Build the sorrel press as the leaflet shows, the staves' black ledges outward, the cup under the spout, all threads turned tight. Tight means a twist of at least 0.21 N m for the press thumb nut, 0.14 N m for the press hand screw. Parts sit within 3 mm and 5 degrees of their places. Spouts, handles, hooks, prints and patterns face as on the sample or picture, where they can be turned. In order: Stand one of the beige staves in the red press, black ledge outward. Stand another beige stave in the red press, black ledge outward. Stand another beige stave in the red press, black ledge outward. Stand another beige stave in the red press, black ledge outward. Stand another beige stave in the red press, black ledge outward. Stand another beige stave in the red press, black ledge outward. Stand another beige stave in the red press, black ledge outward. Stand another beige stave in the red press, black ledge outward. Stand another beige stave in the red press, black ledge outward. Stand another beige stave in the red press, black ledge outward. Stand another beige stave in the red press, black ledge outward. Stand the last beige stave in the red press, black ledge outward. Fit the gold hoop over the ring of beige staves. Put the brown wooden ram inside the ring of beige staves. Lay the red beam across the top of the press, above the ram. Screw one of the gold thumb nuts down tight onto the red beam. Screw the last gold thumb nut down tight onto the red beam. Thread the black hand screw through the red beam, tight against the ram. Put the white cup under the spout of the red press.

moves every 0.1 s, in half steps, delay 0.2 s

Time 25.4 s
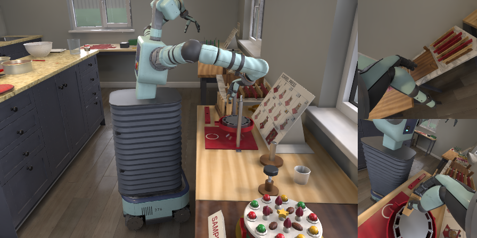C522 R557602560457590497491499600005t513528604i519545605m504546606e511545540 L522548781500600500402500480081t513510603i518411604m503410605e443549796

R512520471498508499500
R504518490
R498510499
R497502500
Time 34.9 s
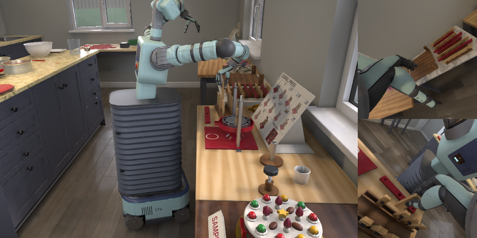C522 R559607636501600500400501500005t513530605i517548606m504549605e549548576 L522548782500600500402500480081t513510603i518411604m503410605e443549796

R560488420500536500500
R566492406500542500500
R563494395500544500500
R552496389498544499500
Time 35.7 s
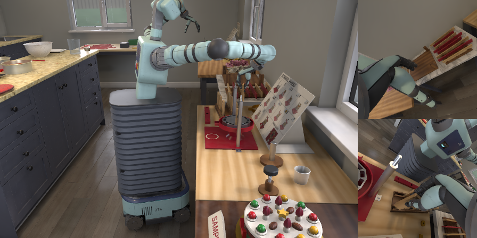C522 R581602600500600500414500552005t513530605i517548606m504549605e538547560 L522548781500600500402500480081t513510603i518411604m503410605e443549796

R479504381497544500500
R470506386498542499500
R463506396498536499500
R462506410500526500500
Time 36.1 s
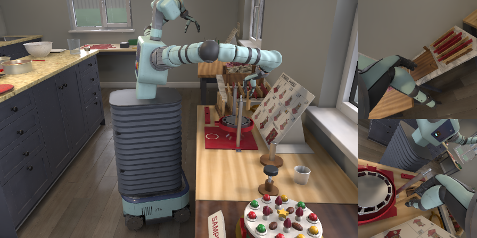C522 R581603574499600500437500578005t513530605i517548606m504549605e528547550 L522548781500600500402500480081t513510603i518411604m503410605e443549796

R467506431500514500500
R475506449499508502500
R484510470
R492512488
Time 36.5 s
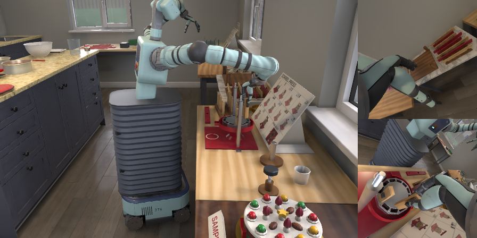C522 R574605554500600501454500589005t513530605i517548606m504549605e517546543 L522548781500600500402500480081t513510603i518411604m503410605e443549796

R496508499
hold
hold
hold
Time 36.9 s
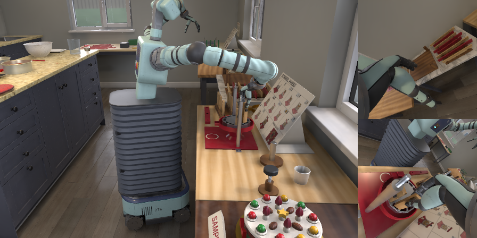C522 R572608550499600500456500590005t513530605i517548606m504549605e516547542 L522548781500600500402500480081t513510603i518411604m503410605e443549796

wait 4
R497498500501502498500
R496500499501506498500
R494504498501506498500
R494508498
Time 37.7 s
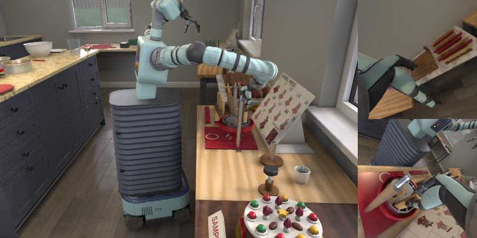C522 R572608550500600500457499590005t513530605i517548606m504549605e516547542 L522548781500600500402500480081t513510603i518411604m503410605e443549796

R496508499m500495498
R499508502
R499508502
R497506500
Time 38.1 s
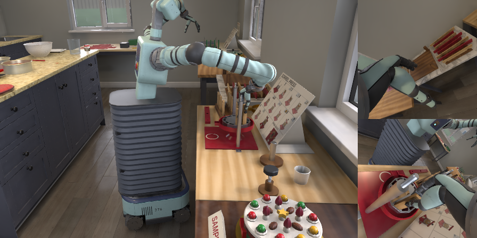C522 R571610550500600501459499591005t513530605i517547606m504549605e515547542 L522548781500600500402500480081t513510603i518411604m503410605e443549796

R497506500
R497508500
R497508500
R499508502
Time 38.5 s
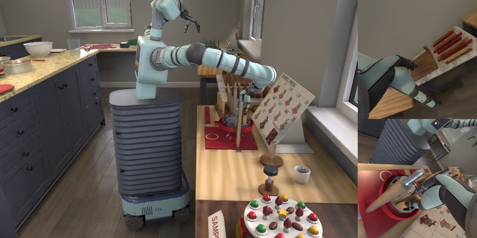C522 R571612550500600501459499591005t513530605i517547606m504549605e516548542 L522548781500600500402500480081t513510603i518411604m503410605e443549796

R499504502
hold
hold
Rt502511496i500492497m500496498
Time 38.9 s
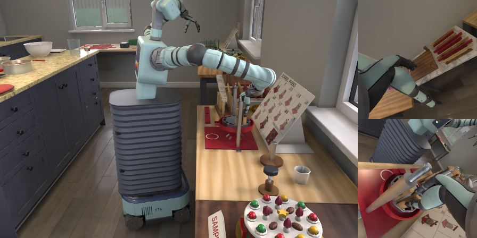C522 R571614550500600501459499591005t513530605i517547606m504549605e516549542 L522548781500600500402500480081t513510603i518411604m503410605e443549796

R497494500t501504499i500497499m500499499
Rt500499500i500501500m500501500
R497490500t500499500m500502500
R497478500t500498500i500502500m500502500
R499464502t500498500i500502500m500503500
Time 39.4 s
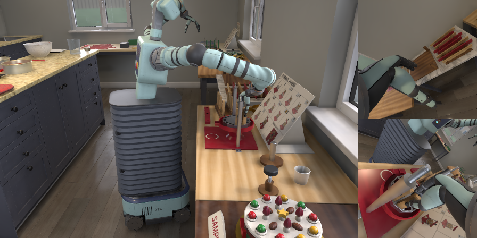C522 R571614550500600501459499591008t513529605i518549606m503550605e516548542 L522548781500600500402500480081t513510603i518411604m503410605e443549796

R499448502t500495499i500507499m500505500
R499440502t500491499i500511499m500510500
R502450513t500491500m500508500
R508466531t500494500
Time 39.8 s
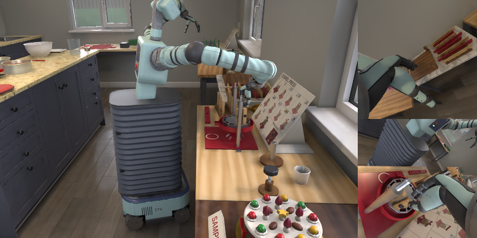C522 R571605550500600501459499591015t513525605i518553606m503554605e514547541 L522548781500600500402500480081t513510603i518411604m503410605e443549796

R519480560500494500500
R528490586500486500500e538496520
R532498606500476500500
R530500617500468500500
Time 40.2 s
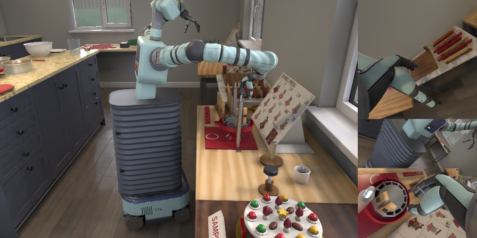C522 R575599559500600501456500590030t512518604i518561605m503561605e515545542 L522548781500600500402500480081t513510603i518411604m503410605e443549796

R525504620500462500500
R518506622500460500500
R509508623503460500500
R502510622501460498500
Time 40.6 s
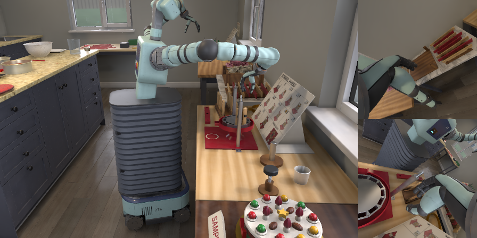C522 R581600585500600500434500576030t512518604i518561605m503561605e528546550 L522548781500600500402500480081t513510603i518411604m503410605e443549796

R492512621501460498500
R482514620500458500500e553502570
R475516619500458500500
R467516617501460498500
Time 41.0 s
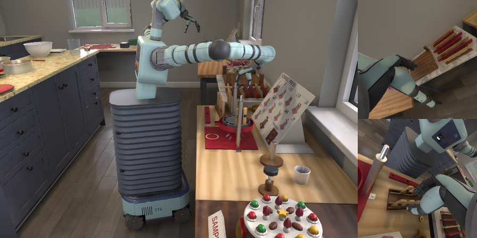C522 R581603612500600500414500552030t512518604i518561605m503561605e541548563 L522548781500600500402500480081t513510603i518411604m503410605e443549796

R459518613501460498500
R452520609501460498500
R446522607502462501500
R443524602502464501500
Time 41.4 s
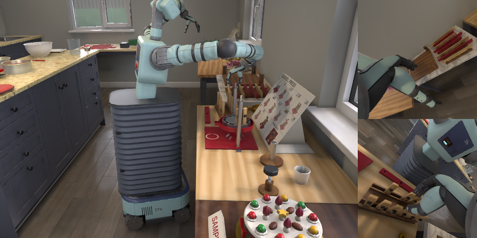C522 R574608638500600499403500522030t512518604i518561605m503561605e551549579 L522548782500600500402500480081t513510603i518411604m503410605e443549796

R445526590501472498500
R450528576501482498500
R461532554503490500500
R474534533
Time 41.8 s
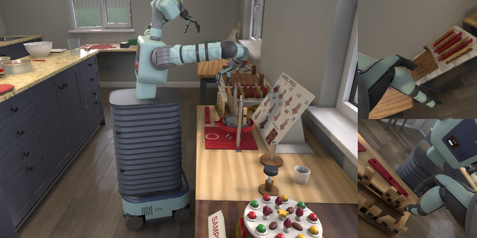C522 R562614660500600499400500498030t512518604i518561605m503561605e556553597 L522548782500600500402500480081t513510603i518411604m503410605e443549796

R485532514
R496526502
R500514497500500500500
hold
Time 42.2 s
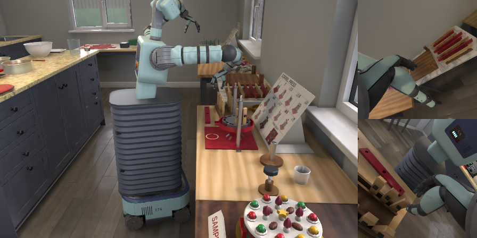C522 R557621666500600500400500495030t512518604i518561605m503561605e558559604 L522548782500600500402500480081t513510603i518411604m503410605e443549796

R497496497
hold
R500498497t500503500i500498500m500497500
R500508497t500505500i500496500m500495500
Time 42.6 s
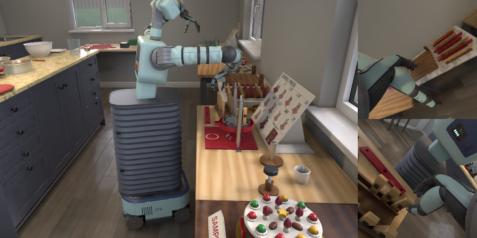C522 R557623666500600500400500495030t512518604i518561605m503561605e558560605 L522548782500600500402500480081t513510603i518411604m503410605e443549796

R498520496t500505500i500496500m500495500
R498526496t500504500i500496500m500495500
R498528496500498500500t500504500i500496500m500495500
R497522497i500496500m500495500
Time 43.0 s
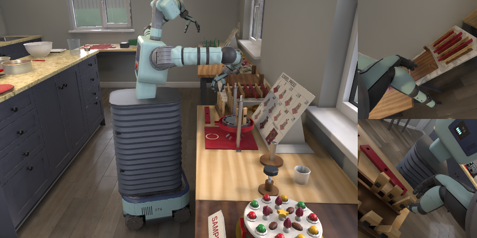C522 R557626666500600500400500495021t513523604i518557605m503556605e558561605 L522548782500600500402500480081t513510603i518411604m503410605e443549796

R497516497t500504500i500496500m500495500
Rt500504500i500495500m500495500
Rt500504500i500495500m500495500
Rt500504500i500495500m500495500
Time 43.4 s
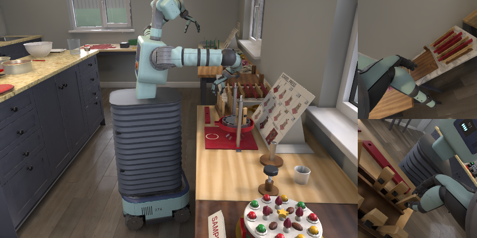C522 R557631666500600499400500494012t513527604i518553605m503550605e558564606 L522548782500600500402500480081t513510603i518411604m503410605e443549796

Rt500499500i500495500m500499500
Rt500501500i500499500m500499500
R498496499t500507498i500497499m500497499
R498480499t501513496i500495498m500496498
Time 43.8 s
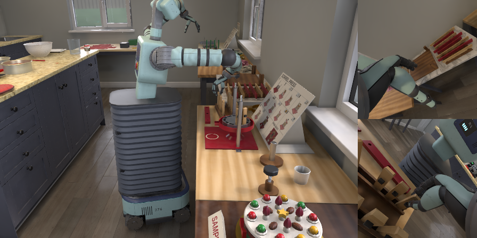C522 R557631666500600500400500494008t513527605i518548606m503547606e558564606 L522548782500600500402500480081t513510603i518411604m503410605e443549796

R498460499t501516495i499492497m500495497
R498436499t501514495
R498416496t501514495i499491496m501494497
R498414496
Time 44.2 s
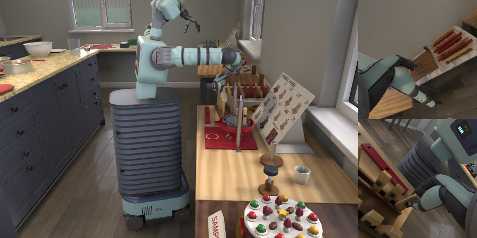C522 R557625666500600500400500494005t513529604i517548605m503547606e558562605 L522548782500600500402500480081t513510603i518411604m503410605e443549796

R498422496
R502438494
R510454485
R526470461500502500500
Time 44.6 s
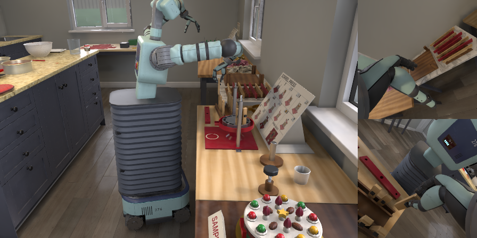C522 R557608666500600500400500494005t513530604i517548605m504547605e557552603 L522548782500600500402500480081t513510603i518411604m503410605e443549796

R541482438500506500500
R556488418500512500500
R562490405500516500500
R558492397500518500500
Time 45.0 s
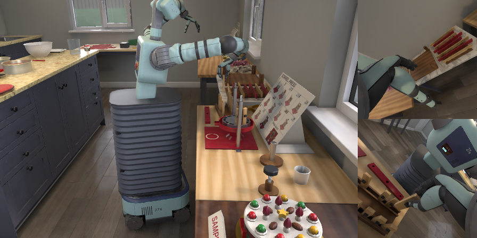C522 R565603656500600500400500498005t513530604i517548605m504547605e556547598 L522548782500600500402500480081t513510603i518411604m503410605e443549796

R554494393500520500500
R548496391498522499500
R541498387498524499500
R533500383497524500500
